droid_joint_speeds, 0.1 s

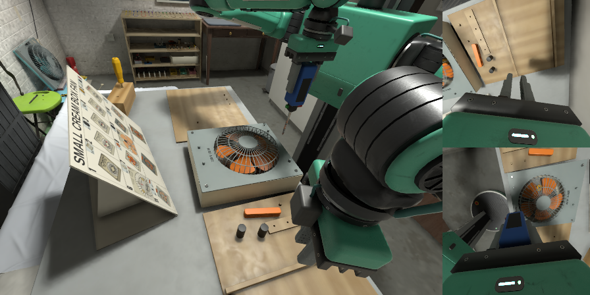R joints 103 10 -79 110 -74 97 31, 403 65 1081, 1 1 -100, 95 -32 0, 42. L joints 91 43 -79 76 88 -102 -12, 696 331 1016, 0 0 -100, 71 70 0, 18. Torso joints 583. Base. Camera 882 344 1302, -48 -57 -66, -81 59 8

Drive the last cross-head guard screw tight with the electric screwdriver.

[-0.05, 0.54, 0.10, 0.63, 0.12, 0.01, 0.14, 0.71, 0.00, 0.00, 0.00, 0.00, 0.00, 0.00, 0.00, 0.84, 0.000, 0.000, 0.000, 0.00]
